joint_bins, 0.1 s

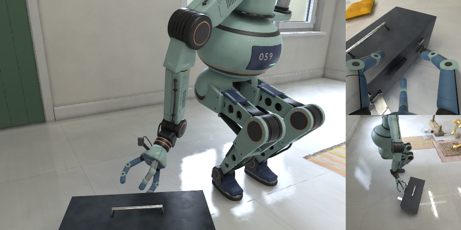R joints 76 116 70 -18 -68 145, 22 -499 166, 36 -74 -56, -83 2 -56, 88, tips 0 -53 147, 44 26 147, -44 26 147. Torso joints 14. Camera 722 -774 677, -81 47 -34, 50 87 0

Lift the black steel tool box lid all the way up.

128 128 128 128 128 128 146 128 128 128 135 132 129 121 132 129 128
